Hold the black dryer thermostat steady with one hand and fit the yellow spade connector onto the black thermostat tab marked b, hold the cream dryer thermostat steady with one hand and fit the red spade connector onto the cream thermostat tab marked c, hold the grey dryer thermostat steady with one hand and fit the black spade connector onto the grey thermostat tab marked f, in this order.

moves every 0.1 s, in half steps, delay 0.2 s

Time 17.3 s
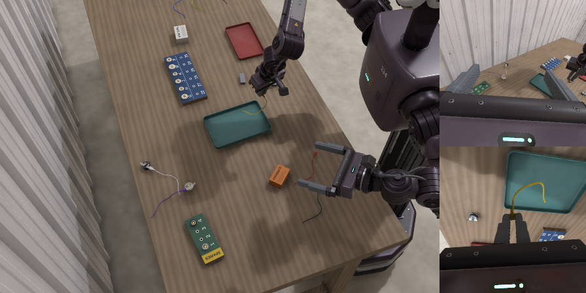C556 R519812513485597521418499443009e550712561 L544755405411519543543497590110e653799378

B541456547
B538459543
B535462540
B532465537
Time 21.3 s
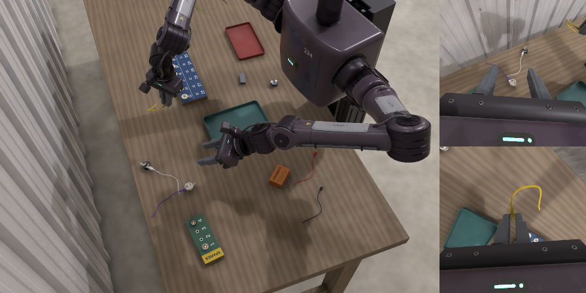C556 R443800493494600499416496555009e475715563 L473788435421559518524503597050e599722400

R478516493492550494500e488520487 L450532532498504491500
R479516492493550493500 L452532530498504491500e417508516
R478516491495550491500 L451532529498504491500e423520514
R478518491495550491500 L451534526498504491500e426542505
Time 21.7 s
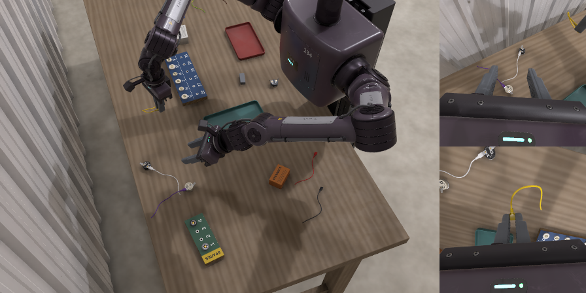C556 R437804491499600495444503583009e471720561 L461795441426565519527503596050e580718404

R478518491495550491500 L452534528498504491500e435576489
R478518491495550491500 L468524518499502493500e457576485
R479518492498546491500 L490510507e480540493
R490510495499528496500
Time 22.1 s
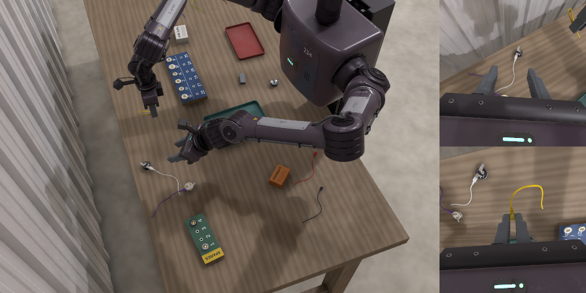C556 R431808489504600491480510598009e469726559 L450803447432570520530502595050e564728405

hold
hold
hold
hold
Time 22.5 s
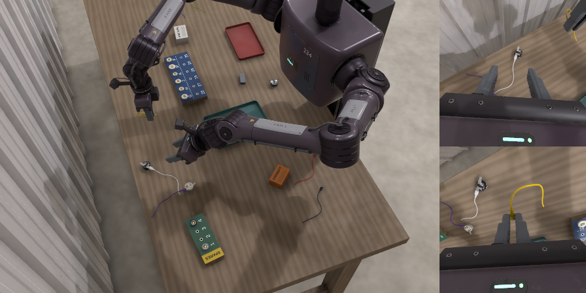C556 R429810488505599489498511599009e467729557 L449804448432571520530502595050e563732404

hold
R503498500
hold
R503498500
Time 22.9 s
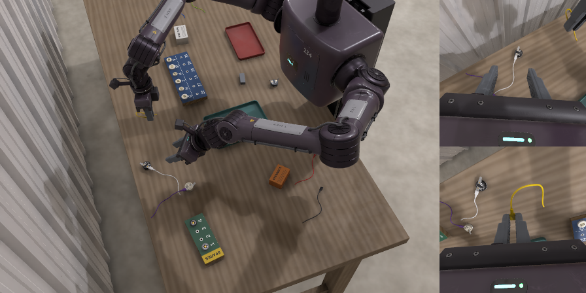C556 R429810488505599489498511599009e468729557 L449804447432571520530502595050e563732404

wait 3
L503498497
L503494492499498501500
L506492483
L508490473497498503500
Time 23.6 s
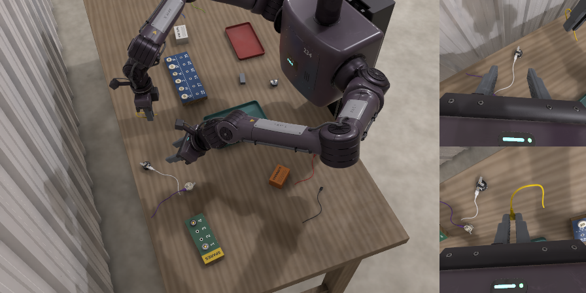C556 R429810487505599489497511599009e468729557 L449804447432571520530502595050e563732403

L509486465496498501500e513486499
L512482457496496501500e517480501
L515480448497494503500e524482497
L520478441496494504500e531484496
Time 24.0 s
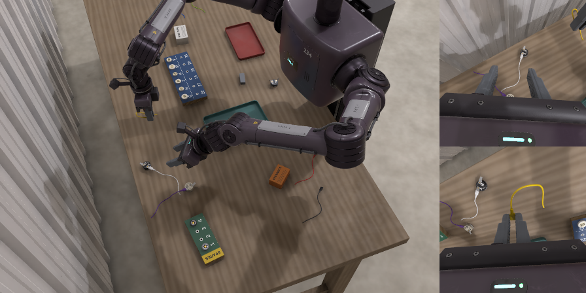C556 R429810487505599489497511599009e468729557 L450802442431570517528504596050e566730403

L524472435496494504500e534482496
L527470429496492504500e540482496
L530466426496492504500e543482496
L536466424497492506500e548484496
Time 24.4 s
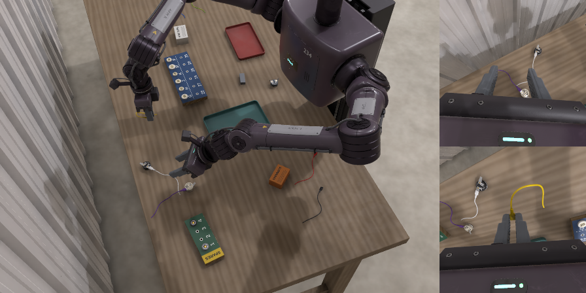C556 R429810487505599489497511599009e468729557 L454797428429569512524508597050e574726401

L540462423498492507500e555486498
L544462424500490506500e558490498
L550462427501490507500e559494500
L554462432504492510500e564498501
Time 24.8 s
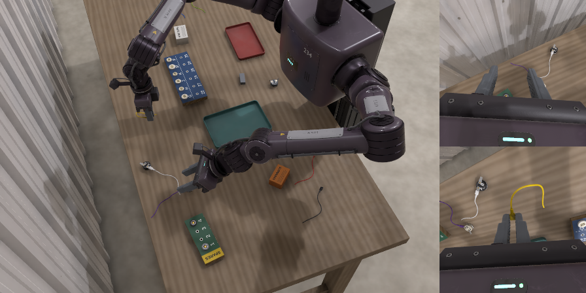C556 R429810487505599489497511599009e468729557 L461789411425566506517511598050e587722401

L555464439505492512500e564504501
L555466447508494512500e564512501
L556470454512494513500e564520501
L554476461519490515500e562528503
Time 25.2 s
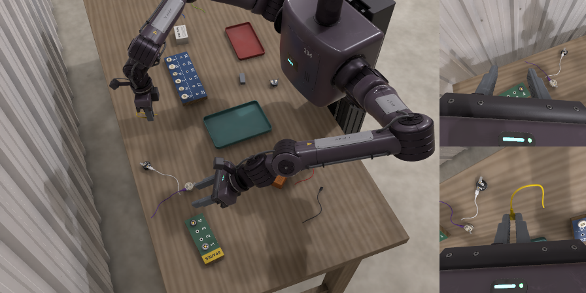C556 R429810487505599489497511599009e468729557 L473781396420560502510509599050e603722401

L554484467531484513500e561538501
L552494471548478511500e554548500
L548506478566470510500e548558499
L540518490582466506500e538570497
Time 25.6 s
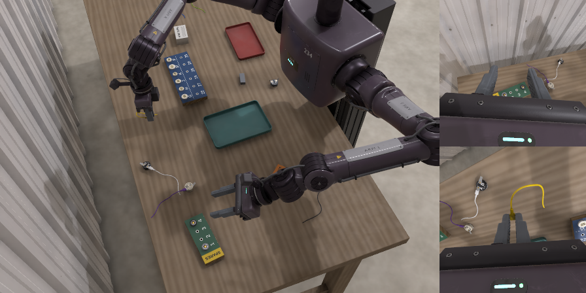C556 R429810487505599489497511599009e468729557 L485776386414551504501494600050e619729401

L528524507586470502500e526576495
L518526514569478502500e516572496
L513528505535488500500e506556497
L509532498509498498500e496548496
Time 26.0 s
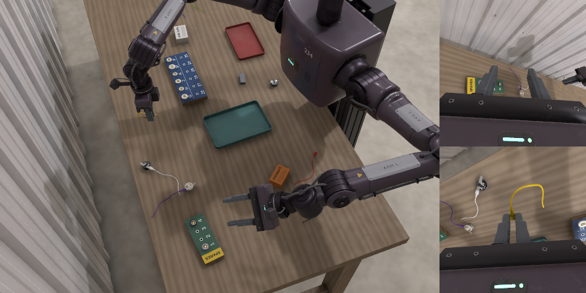C556 R429810487505599489497511599009e468729557 L493780383410542511482439577050e629746401

L503534500494504497500e490556492
L495534507492506497500e485558492
L488532516490510495500e475552490
L480528526489514497500e468546489
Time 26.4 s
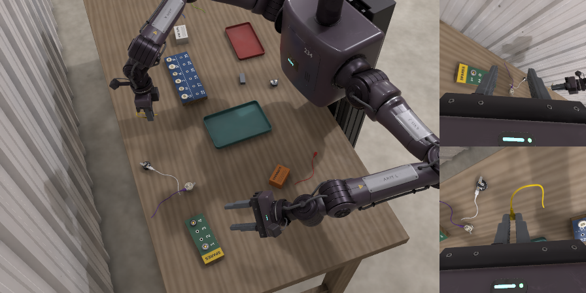C556 R429810487505599489497511599009e468729557 L493787383410541514478429567050e629756400

L474526534489516497500e462542488
L473526541487518495500e455536487
L471522545486518494500e452526487
L470518547483520494500e450518486
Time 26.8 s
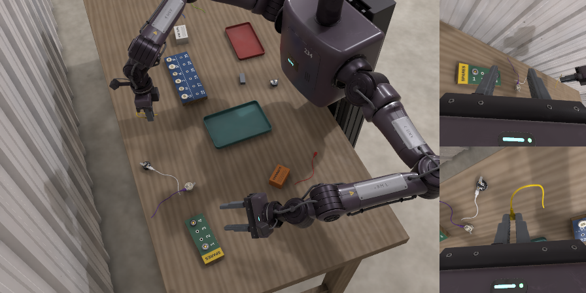C556 R429810487505599489497511599009e468729557 L489794387412544519483435574050e623765398

L469514550483522494500e443510485
L472510550482524495500e445508488
L474508548479524495500e447500489
L477508546478522493500e444492489
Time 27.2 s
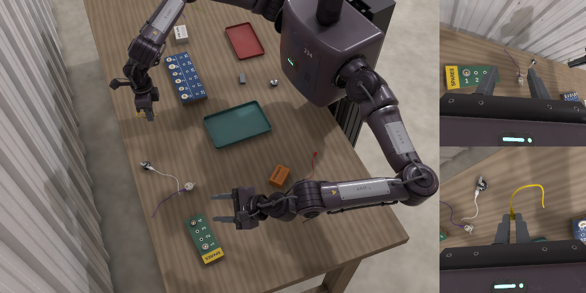C556 R429810487505599489497511599009e468729557 L482799397418551527493445583050e613768395

L481506542478522493500e445488490
L484504539478522493500e447484492
L487502533478522493500e448482493
L490502528478520493500e452480495
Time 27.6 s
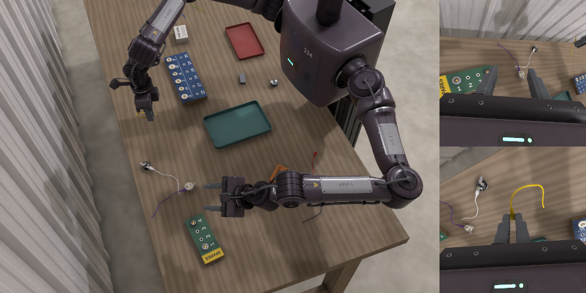C556 R429810487505599489497511599009e468729557 L476801407426559532507459591050e603766393

L492500524478518493500e456474497
L495498518478518493500e462470500
L498498513478516493500e462476500
L498498510480514493500e465476500
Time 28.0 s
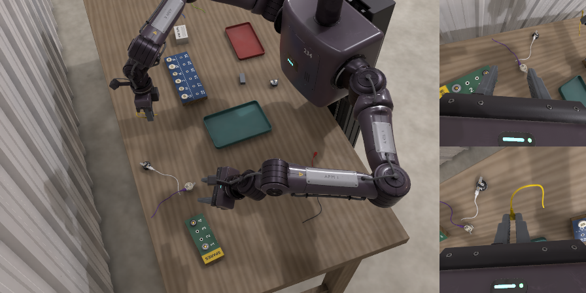C556 R429810487505599489497511599009e468729557 L474802413435569532520475595050e594761392

L498498507482512495500e472472502
L501496504482510495500
L501494501485510495500
L503496500487508495500e480482502
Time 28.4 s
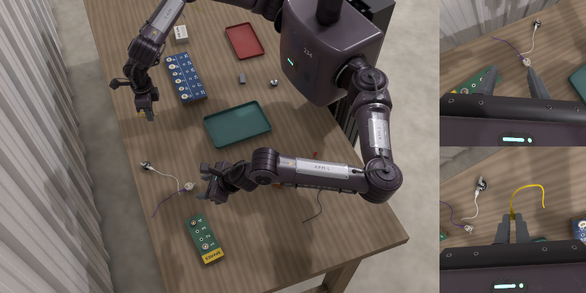C556 R429810487505599489497511599009e468729557 L473802415441576528530488595050e588755392

L503496500489506497500
L501496501490504498500
L503498500493504498500
hold
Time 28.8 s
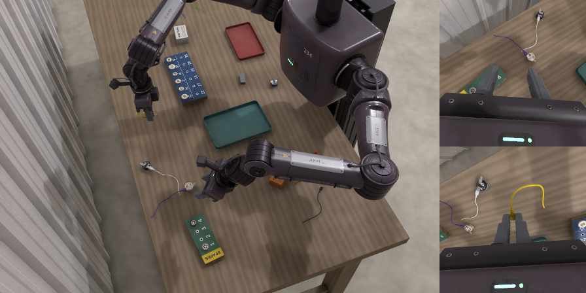C556 R429810487505599489497511599009e468729557 L473801414446581523535497593050e585752393

L501498501
hold
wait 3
L504496504
hold
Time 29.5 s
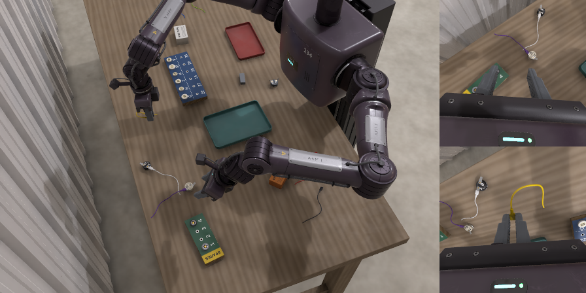C556 R429810487505599489497511599009e468729557 L473801414447582521537500593050e584751393

hold
hold
R501500501499510496500 L481506520e474494505
R500504500497522494500 L459516541
R493508498499528493500 L441522557
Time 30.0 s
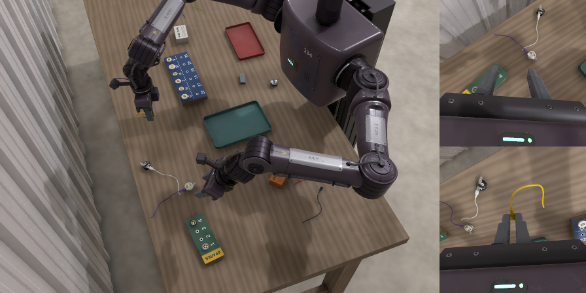C556 R429810487505599489497511599009e468729557 L473801415447582521537500593050e584751393

R487512498499534493500 L433526566
R487516495498536491500 L430528569
R486516497499538490500e497516479 L430530569
R486518494499538490500e498514472 L430528569499500501500
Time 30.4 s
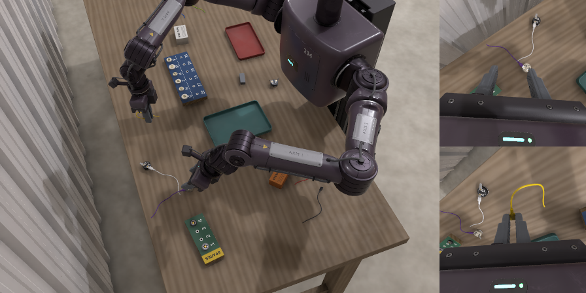C556 R427812486507599487519511598009e467732556 L461806426447582522537500593050e571751396

R483518494499538490500e500516470 L432528568
R483522494499538490500e497528464 L432532568
R482522492499538490500e497532464 L432534565
R482526492500538489500 L433540564
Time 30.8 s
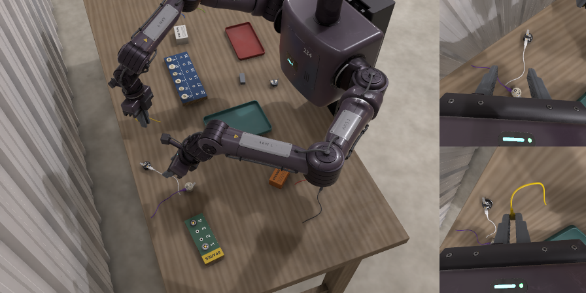C556 R423816485511598484547509588009e466735552 L445813441447582521537500593050e553753404

R485528492502536490500 L438546560
R489532494500534492500 L447554551
R490534495500530492500 L458560543
R494534497500518494500 L476558527
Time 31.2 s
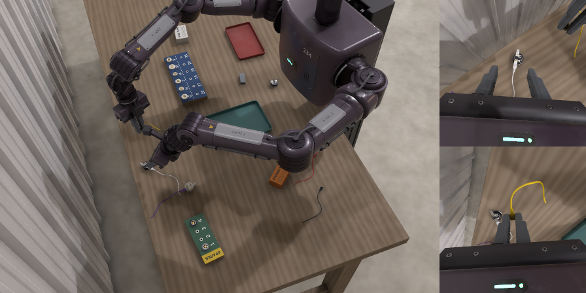C556 R418823483514597481571504570009e466742546 L429822455447582521537500593050e538757418

R501530499 L491546508
R506516500 L501526499
L504506499
hold
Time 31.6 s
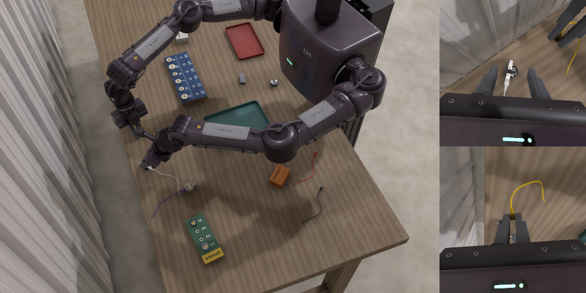C556 R416830482516596478580500559009e466748542 L422835461447582521537500593050e531763427

R506498503500502500500
hold
hold
hold
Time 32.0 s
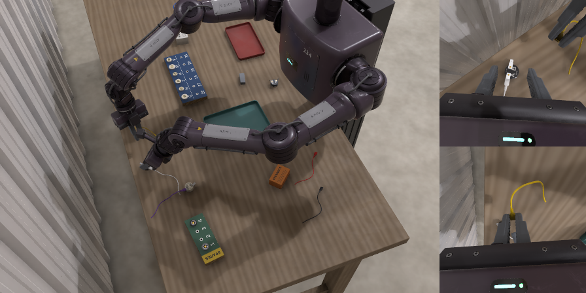C556 R416831482515596478581500559009e466749542 L422836461447582521537500593050e531764428

hold
R508498500
R511498500 L506498497
hold
hold
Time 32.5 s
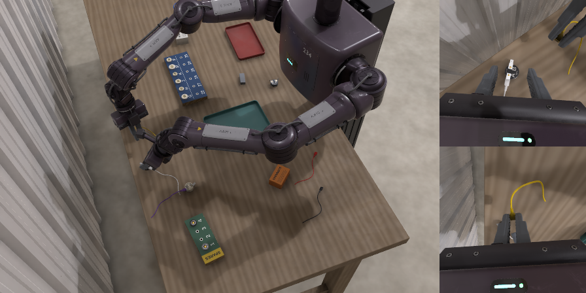C556 R416831482515596478581500559009e466749543 L422836461447582521537500593050e531764428

hold
R506498503 L501510501
L500524503
L500530503
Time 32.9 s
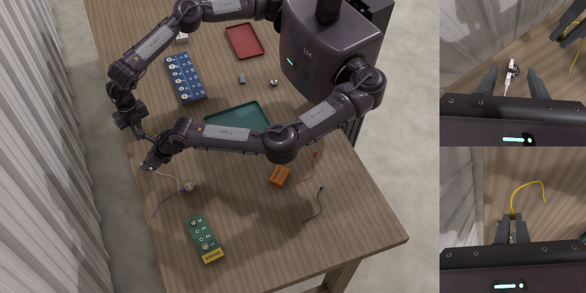C556 R417831482515596478581500559009e465748543 L423836461447582521537500593050e532764427

L501528501
L504522502
L504514499
hold
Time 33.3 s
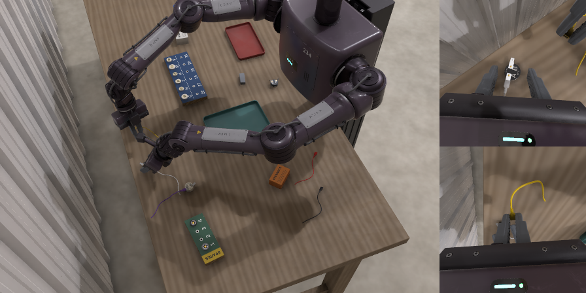C556 R416831482515596478581500559009e465748543 L422842462447582521537500593050e531767429

hold
hold
L504498499500500500460
L504498499500500500460
L503498500500500500460
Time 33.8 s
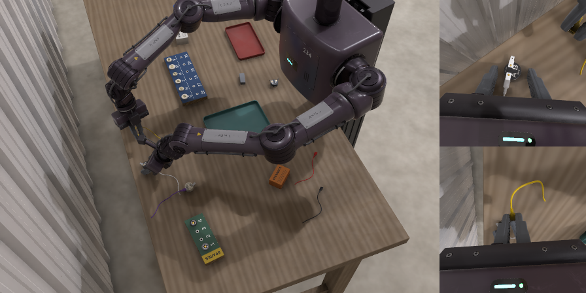C556 R416831482515596478581500559009e465748543 L422844461447582521537500593050e531768430

L503498500500500500460
L506498500500500500468
L506498500
hold
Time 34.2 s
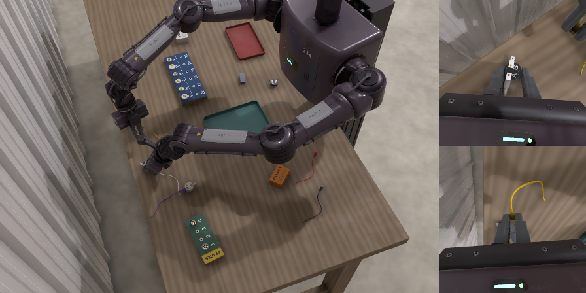C556 R416831482515596478581500559009e465748543 L422844461447582521537500593028e530768430

hold
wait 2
L510486502500508500500
L517478504500518500500
L524480505499528499500
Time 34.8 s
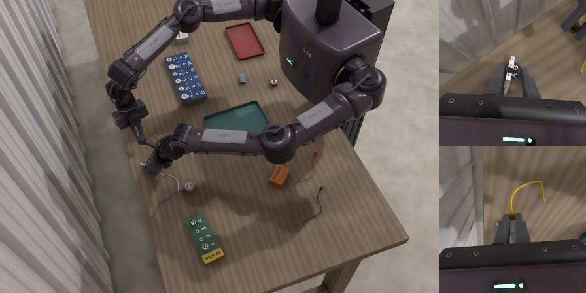C556 R416831482515596478581500559009e465748543 L422844462447582521538500593028e530768430

L529490508500536497500
L528500510501536499500
R507502499 L525506507501532501500
R513516485501496499500 L518510505501522501500
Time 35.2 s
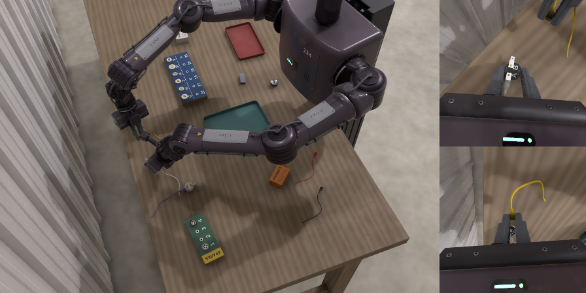C556 R417831482515596478581500559009e465748543 L427841463454583532558500582028e531765428

R524530470503494500500 L513514502500512500500
R530540459503496500500 L508510500
R531540460500498500500
R530530467500498500500
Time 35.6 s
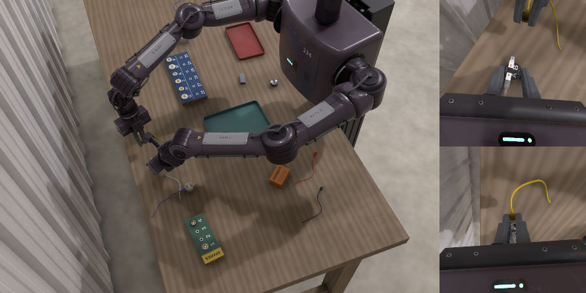C556 R419836477516597480579499561009e467751539 L429844464459583539569500572028e531765428

R524518478
R516508491 L504498502
R508502500
hold
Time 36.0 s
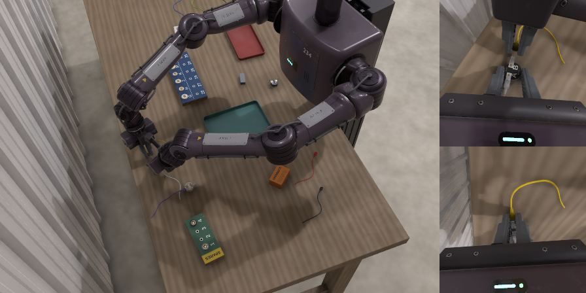C556 R424842470517597481578499562009e469755532 L430844464459583539569500572028e531765428

hold
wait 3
R507498505
hold
hold
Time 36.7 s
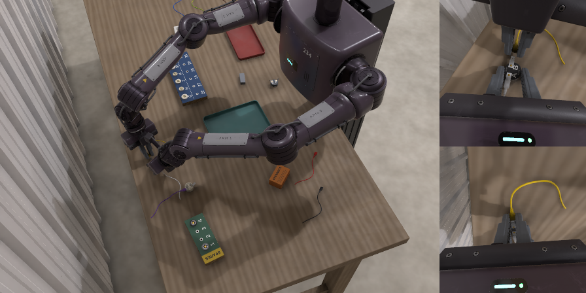C556 R424842470517597480579499562009e469756532 L430844464459583539569500572028e531765428

hold
R508500500497500500500
R509500498496498498500
R509500498
R509500498
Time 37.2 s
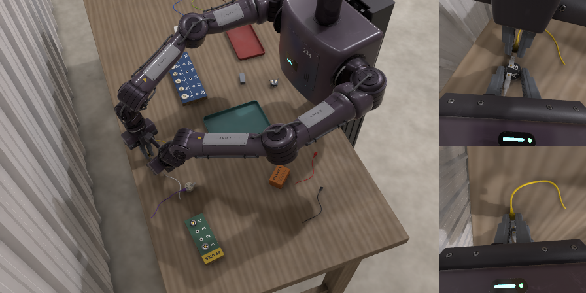C556 R424842470517596480579499562009e468756533 L430844464459583539569500572028e531765428

R510500499 L504498502
R511498498 L503500503
R511498498499500499500 L503500506501502501500
R514498495 L501502507
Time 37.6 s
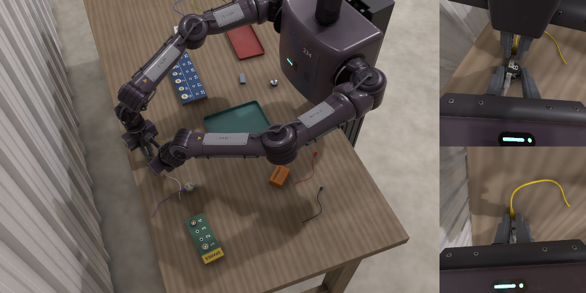C556 R424842469518596479578499563009e469756532 L430844464459583539569500573028e531765428

R517498492497498497500 L501502510
R519498488 L500504511
R520500487496498496500 L499504514
R522500485 L498504515
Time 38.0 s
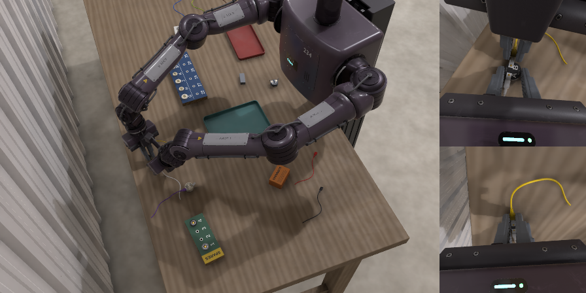C556 R425842468518596479578499562009e469756532 L430844464459582539569500572028e531765428

hold
L498502515503502503500
hold
hold
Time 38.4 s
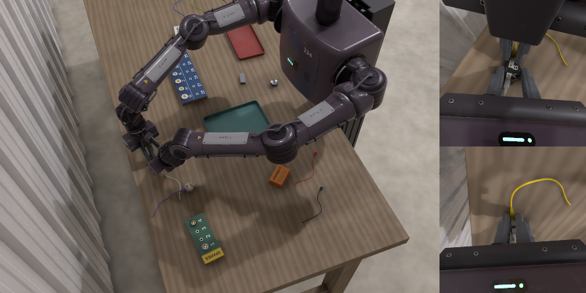C556 R425842468518596479578499562009e469756532 L430844464459583539569500572028e531765428

R517500492497498497500 L500502511
R513498496499498499500 L501500507501502501500
R508498500499500499500 L503498503
R506498503 L504498502500500500500
R507498505500500500500 L504498502
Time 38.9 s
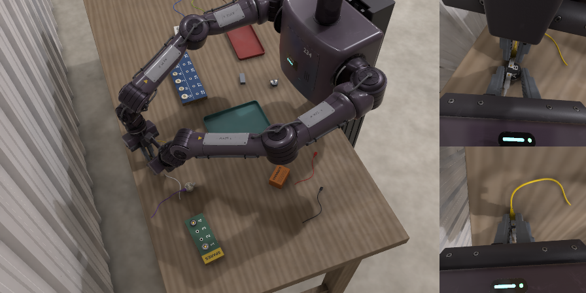C556 R425842468518596479578499563009e469756532 L430844464459582539569500572028e531765428

hold
R506498503
hold
hold
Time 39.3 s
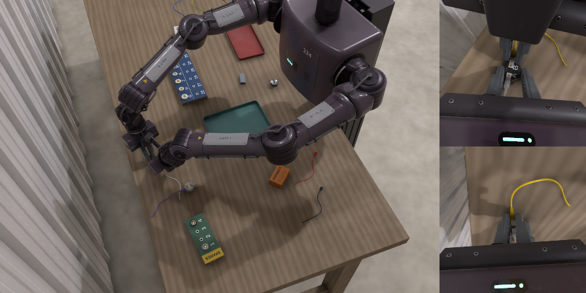C556 R425842468518596479578499563009e469756532 L430844464459583539569500572028e531765428

hold
hold
R506498503499500501510
R506498503499500501506
hold
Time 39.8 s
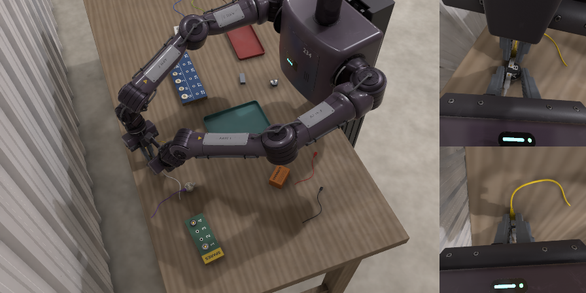C556 R425842468518596479578499563009e469756532 L430844464459582539569500572028e531765428

hold
hold
hold
hold
